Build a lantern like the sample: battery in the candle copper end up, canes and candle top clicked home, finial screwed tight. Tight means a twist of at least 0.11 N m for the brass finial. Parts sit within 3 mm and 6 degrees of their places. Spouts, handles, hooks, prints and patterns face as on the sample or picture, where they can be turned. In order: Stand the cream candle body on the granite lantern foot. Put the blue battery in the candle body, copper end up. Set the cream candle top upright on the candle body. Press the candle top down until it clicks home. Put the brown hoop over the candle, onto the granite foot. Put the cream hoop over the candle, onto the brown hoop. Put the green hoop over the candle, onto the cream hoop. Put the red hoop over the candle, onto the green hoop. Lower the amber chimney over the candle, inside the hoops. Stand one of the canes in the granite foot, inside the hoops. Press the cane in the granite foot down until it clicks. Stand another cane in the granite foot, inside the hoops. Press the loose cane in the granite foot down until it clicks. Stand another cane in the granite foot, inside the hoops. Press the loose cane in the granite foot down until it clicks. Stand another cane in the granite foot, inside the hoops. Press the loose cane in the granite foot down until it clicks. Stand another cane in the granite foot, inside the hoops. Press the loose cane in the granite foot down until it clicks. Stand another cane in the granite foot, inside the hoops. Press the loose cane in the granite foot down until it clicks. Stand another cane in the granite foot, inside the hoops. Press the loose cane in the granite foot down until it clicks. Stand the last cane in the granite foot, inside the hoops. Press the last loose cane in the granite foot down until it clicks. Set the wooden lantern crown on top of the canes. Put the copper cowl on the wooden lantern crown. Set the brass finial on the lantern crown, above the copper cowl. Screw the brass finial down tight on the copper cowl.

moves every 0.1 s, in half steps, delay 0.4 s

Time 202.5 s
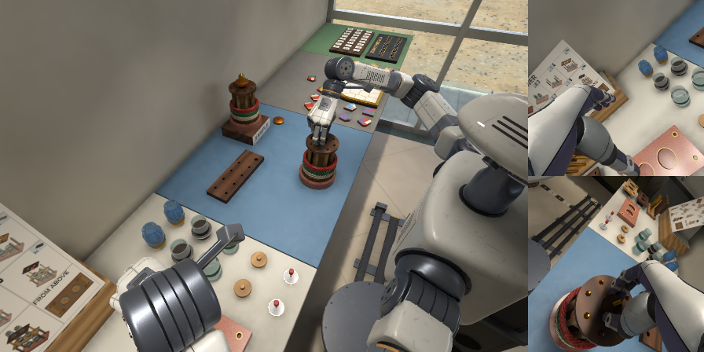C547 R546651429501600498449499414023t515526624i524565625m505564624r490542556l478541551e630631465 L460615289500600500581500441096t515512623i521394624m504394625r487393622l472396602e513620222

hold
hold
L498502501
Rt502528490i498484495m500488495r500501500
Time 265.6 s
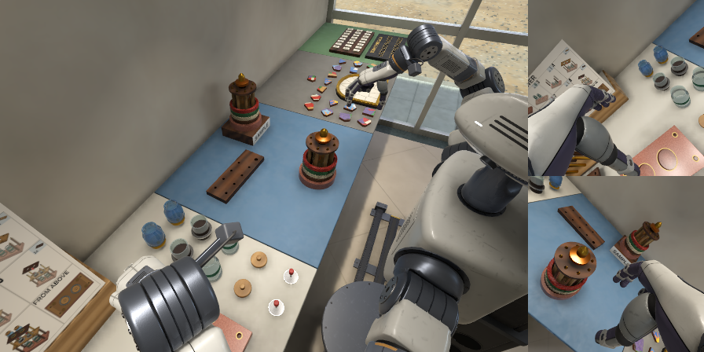C547 R578627444499600501404499528080t515500624i524594625m507594625r490540566l478539560e672620454 L460616289500600500581500441096t515512623i521394624m504394625r487393622l472396602e513620222

hold
hold
hold
hold
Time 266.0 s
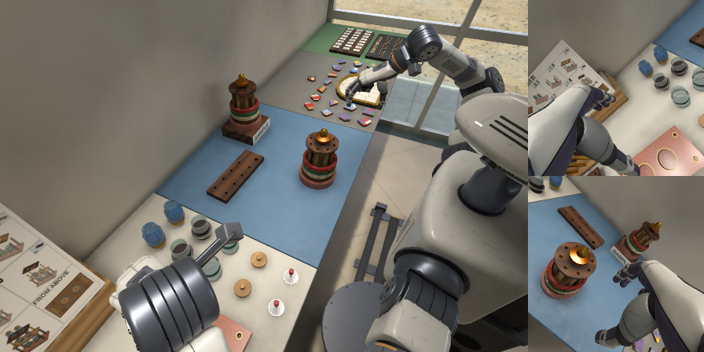C547 R578627444499600501404499528080t515500624i524594625m507594625r490540566l478539560e672620454 L460616289500600500581500441096t515512623i521394624m504394625r487393622l472396602e513620222

done
